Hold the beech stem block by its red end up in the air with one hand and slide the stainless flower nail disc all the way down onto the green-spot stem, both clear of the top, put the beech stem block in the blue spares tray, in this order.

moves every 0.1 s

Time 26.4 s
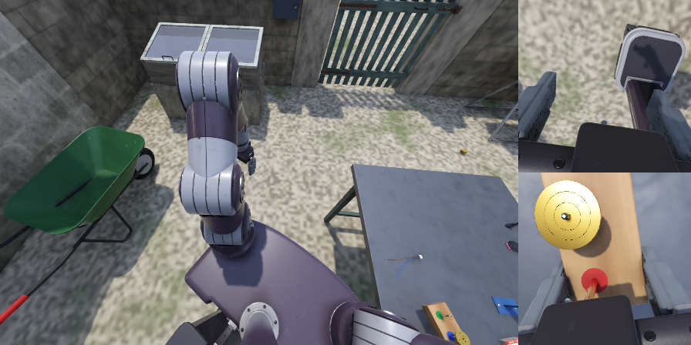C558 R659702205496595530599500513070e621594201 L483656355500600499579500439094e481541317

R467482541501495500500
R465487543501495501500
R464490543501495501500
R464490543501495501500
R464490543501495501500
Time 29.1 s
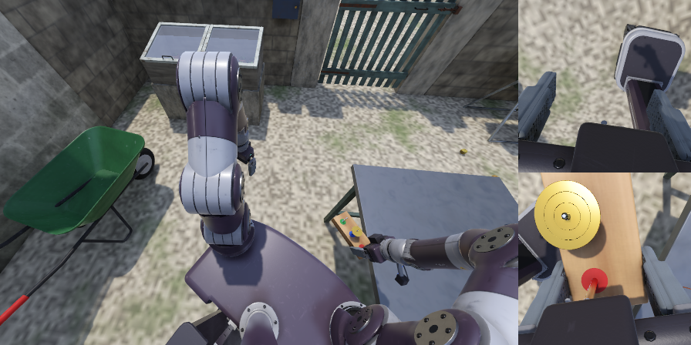C558 R598687284486595528591501542070e589567254 L483657355500600499579499439094e481541317

B506509492
B508511490
B510514488
B512518485
B515521483
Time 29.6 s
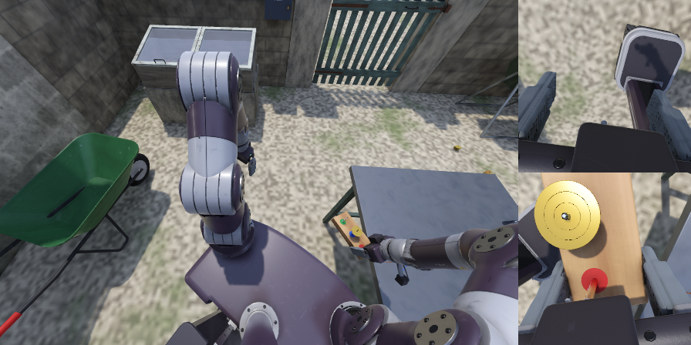C558 R598687285486595528591501542070e589567254 L483657355500600499579499439094e481541317

B517523480
B519525478
B520528476
B522531473
B524534471
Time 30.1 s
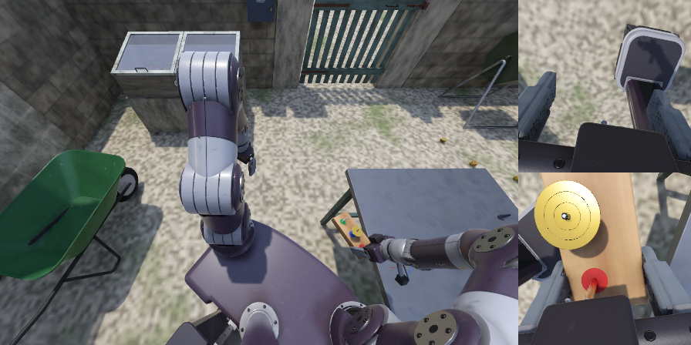C558 R598687285486595528591501542070e589567254 L483657355500600499579499439094e481541317

B526536469
B528538467
B530540465
B532543463
B533545461
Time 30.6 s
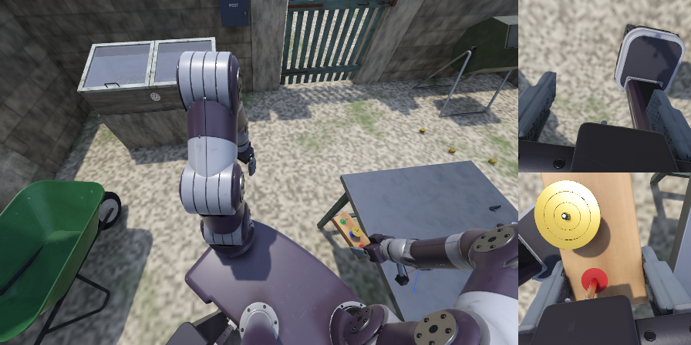C558 R598687285486595528591500542070e589567254 L483657355500600499579499439094e481541317

B535547459
B536548458
B537550456
B539552454
B541554453
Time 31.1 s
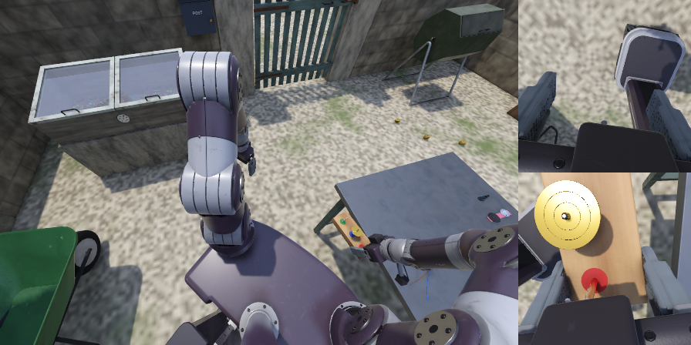C558 R598687285486595528591500542070e589567254 L483657355500600499579499439094e481541317

B541555453
B543557451
B543557450
B545558448
B544558448
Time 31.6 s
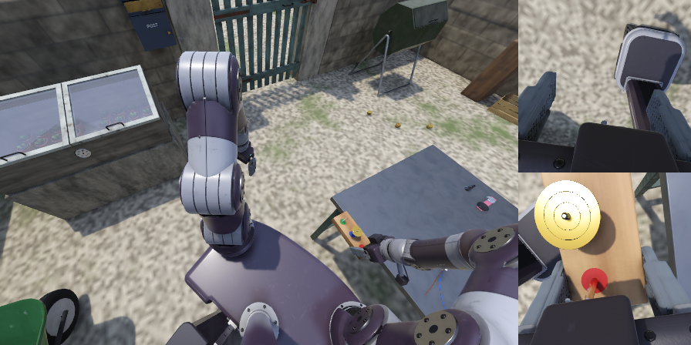C558 R599687284487595528591500542070e590567254 L484657355500600499579499439094e482541316

B545560448
B546562446
B547561446
B547561446
B547561446
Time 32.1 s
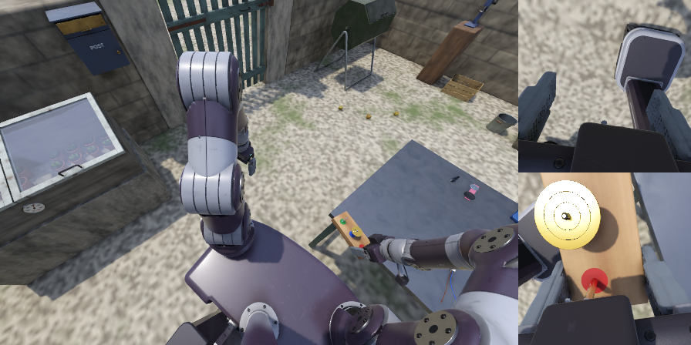C558 R599687284487595528591500542070e590567254 L484657355500600499579499439094e482541316

B547562445
B547562446
B547562446
B547561446
B546561447
